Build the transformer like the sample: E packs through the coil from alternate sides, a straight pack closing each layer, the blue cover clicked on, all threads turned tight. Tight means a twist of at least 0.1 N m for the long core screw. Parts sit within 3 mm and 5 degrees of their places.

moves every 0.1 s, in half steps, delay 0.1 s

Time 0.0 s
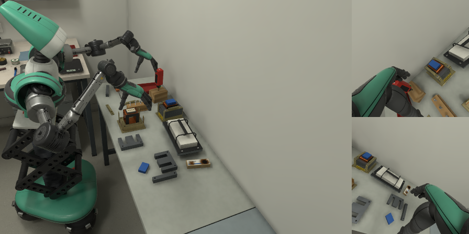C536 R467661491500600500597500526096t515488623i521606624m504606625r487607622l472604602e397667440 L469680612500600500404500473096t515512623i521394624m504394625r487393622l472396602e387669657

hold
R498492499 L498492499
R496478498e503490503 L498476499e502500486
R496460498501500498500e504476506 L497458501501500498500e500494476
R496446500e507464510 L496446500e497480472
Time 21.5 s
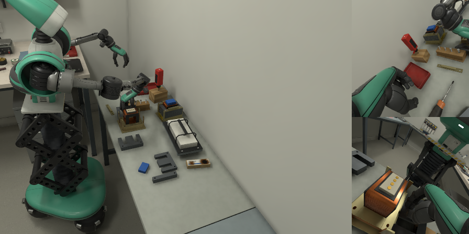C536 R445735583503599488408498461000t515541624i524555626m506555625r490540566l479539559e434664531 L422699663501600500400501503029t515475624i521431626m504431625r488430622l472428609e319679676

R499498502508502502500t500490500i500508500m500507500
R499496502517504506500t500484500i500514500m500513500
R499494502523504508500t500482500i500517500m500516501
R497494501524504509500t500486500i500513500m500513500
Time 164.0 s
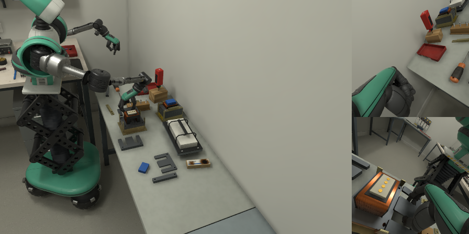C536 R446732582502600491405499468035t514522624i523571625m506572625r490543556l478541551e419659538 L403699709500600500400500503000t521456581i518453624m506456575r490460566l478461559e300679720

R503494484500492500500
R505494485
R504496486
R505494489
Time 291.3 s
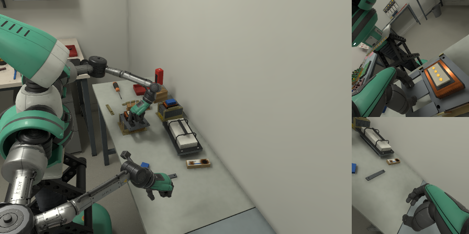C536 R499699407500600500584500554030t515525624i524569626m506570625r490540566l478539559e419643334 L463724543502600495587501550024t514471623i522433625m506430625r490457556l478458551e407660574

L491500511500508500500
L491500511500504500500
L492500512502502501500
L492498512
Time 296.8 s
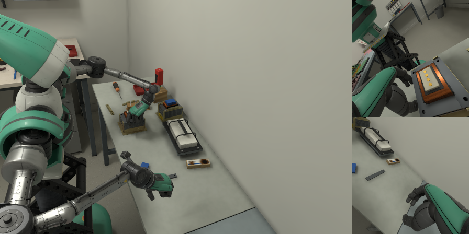C536 R499699407500600500584500554030t515525624i524569626m506570625r490540566l478539559e419643334 L460728549499600500583501556041t514481624i524425625m507425625r490459566l479461559e405661575

hold
L508486484t501497500i500503500m500503500
L516472465500496500500t501495500i500505500m500505500e516488494
L529466445501488498500i500505500m500505500
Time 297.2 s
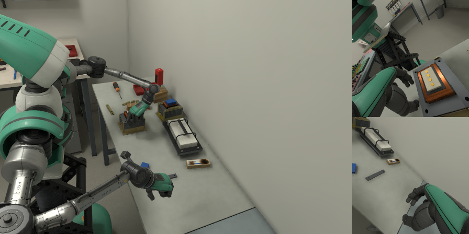C536 R499699407500600500584500554030t515525624i524569626m506570625r490540566l478539559e419643334 L463724544499600500582500558034t516478624i524429625m507429625r490459566l479461559e407660575

L541470431501476498500t500496500i500504500m500504500
L549484417501464498500t499500500i500501500m500501500
L555500409501456498500t500487497i499507498m500506498r500500499l500500499
L558506403501454498500t500499500i500501500m500501500r500501500l501500500e538510469
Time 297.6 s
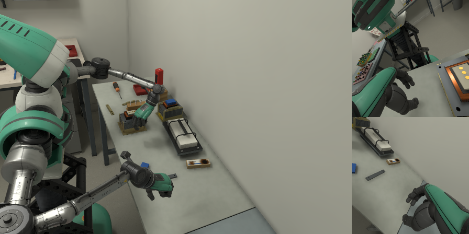C536 R499699407500600500584500554030t515525624i524569626m506570625r490540566l478539559e419643334 L472722528500600501567499575026t515474624i523433625m507432625r490459566l478461559e414661570

L558508403501454498500t500495500i500503500m500503500e537508467
L559508404501452498500t500504501i501497501m500498501r500500501l500500501e536508466
L558508403501452498500
L558508403502452496500
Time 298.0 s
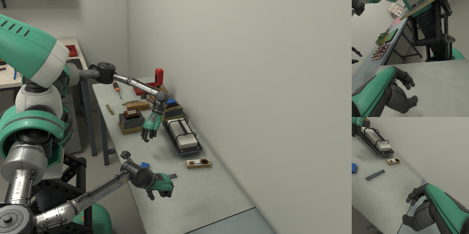C536 R499699407500600500584500554030t515525624i524569626m506570625r490540566l478539559e419643334 L484723508500600503537498593025t515473624i524433625m507433625r490460566l479461560e423663562

L560508402502454496500
L559510404503454499500e538504451
L559510404503452499500e539498448
L561508405503452497500e537498442
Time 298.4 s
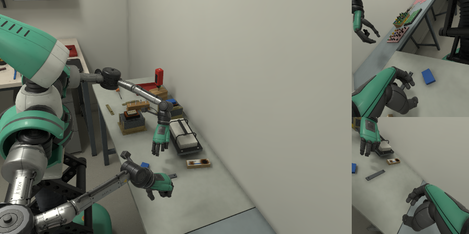C536 R499699407500600500584500554030t515525624i524569626m506570625r490540566l478539559e419643334 L497725487499600505504495600026t515474624i524432625m507432625r490460566l478461560e431664551

L560508402502452496500e536498435
L560508402501452498500e535496428
L556508407503454499500
L546508424503464499500
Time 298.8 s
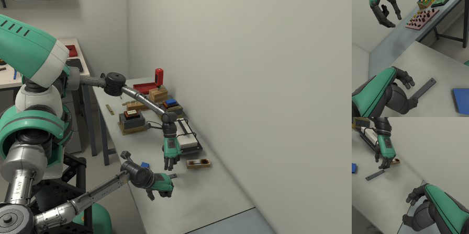C536 R499699407500600500584500554030t515525624i524569626m506570625r490540566l478539559e419643334 L509727467497600506470493595026t515474624i524432625m507432625r490460566l478461560e439663535

L534506445502474496500
L520502472502484496500
L508500493501494498500
hold
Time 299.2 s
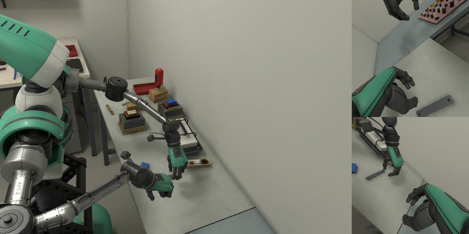C536 R499699407500600500584500554030t515525624i524569626m506570625r490540566l478539559e419643334 L514728459497600507458493590026t515474624i524432625m507432625r490460566l478461560e441663527

hold
hold
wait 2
L499502502
hold
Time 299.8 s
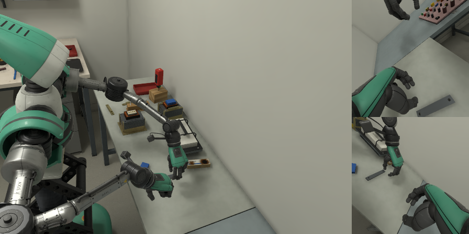C536 R499699407500600500584500554030t515525624i524569626m506570625r490540566l478539559e419643334 L514728459497600507458493590026t515474624i524432625m507432625r490460566l478461560e441663527

hold
hold
L491510509
L480524519
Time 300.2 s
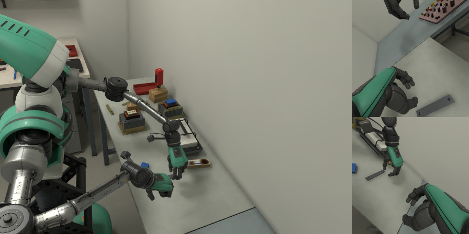C536 R499699407500600500584500554030t515525624i524569626m506570625r490540566l478539559e419643334 L513729460497600507458493590026t515474624i524432625m507432625r490460566l478461560e441663528

L467540529
L460548534500502500500e480516548
L467548529
L481544518
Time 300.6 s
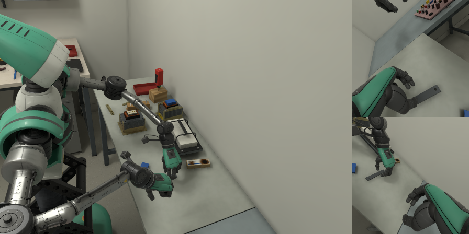C536 R499699407500600500584500554030t515525624i524569626m506570625r490540566l478539559e419643334 L506740467497600506459493591026t515474624i524432625m507432625r490460566l478461560e437667537

L492536507
L497528501
L500516500
hold
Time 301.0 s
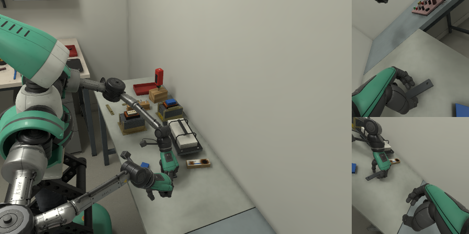C536 R499699407500600500584500554030t515525624i524569626m506570625r490540566l478539559e419643334 L505744467497600506459493591026t515474624i524433625m507433625r490460566l478461560e436670537

L499504502
hold
Lt500498500i500502500m500502500
Lt500496500i500504500m500505500
hold
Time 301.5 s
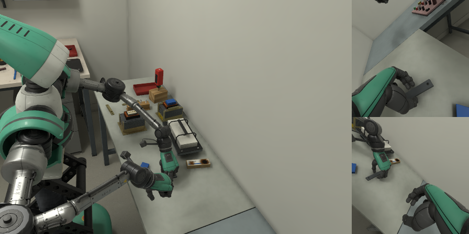C536 R499699407500600500584500554030t515525624i524569626m506570625r490540566l478539559e419643334 L505744467497600506459493591023t515472624i524434625m507435625r490460566l478461560e436670537

Lt500497500i500504500m500505500
Lt500499500i500504500m500505500
Lt500502500i500504500m500502500
Li500505500m500499500
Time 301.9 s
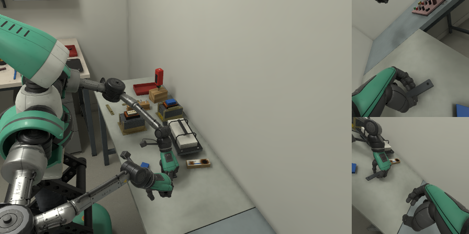C536 R499699407500600500584500554030t515525624i524569626m506570625r490540566l478539559e419643334 L505744467497600506459493591018t515472624i524439625m507439625r490460566l478461560e436670537

Li500505500
Li499505500
Lt501488497i498504498m499506498r500500499l501500499
Lt502476492i498509496m499512495r500500497l501500497
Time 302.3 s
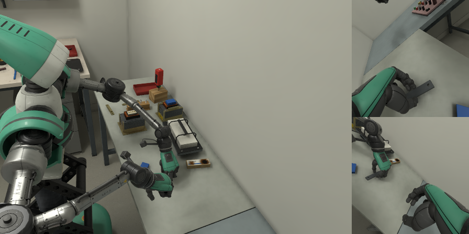C536 R499699407500600500584500554030t515525624i524569626m506570625r490540566l478539559e419643334 L505744467497600506459493591017t515472624i524442626m506439625r490460566l479461560e436670537

Lt504467487i497513494m499515493
Lt504470488i497515494r500500497l501500497
Lt503475490m499513494r500500497l500500497
Lt504474489r500500497
